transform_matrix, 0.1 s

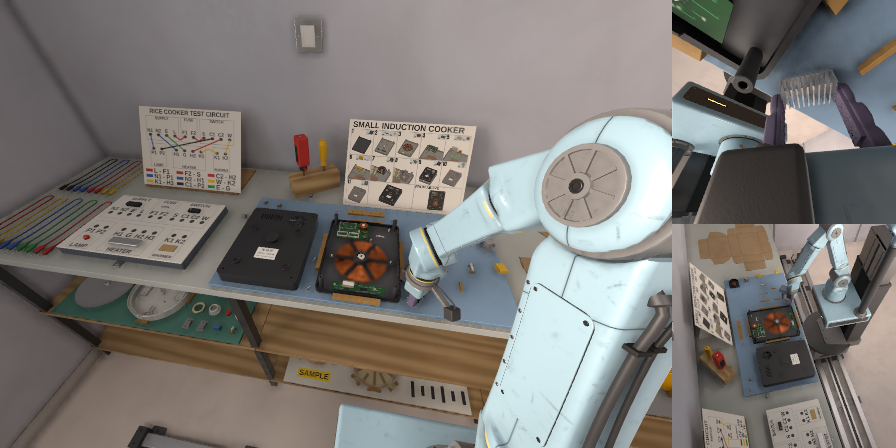R 392 67 39, 0 0 -100, 76 -65 0, 49. Base. Camera 23 198 597, 74 12 -67, 16 -99 0
matrix: 0.651 0.759 -0.004 0.392 0.759 -0.651 -0.003 0.067 -0.004 -0.001 -1.000 0.039; gripper: 0.049
base: 0.000 0.000 0.000

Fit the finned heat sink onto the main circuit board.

matrix: 0.651 0.759 -0.003 0.393 0.759 -0.651 -0.003 0.067 -0.004 0.000 -1.000 0.039; gripper: 0.039
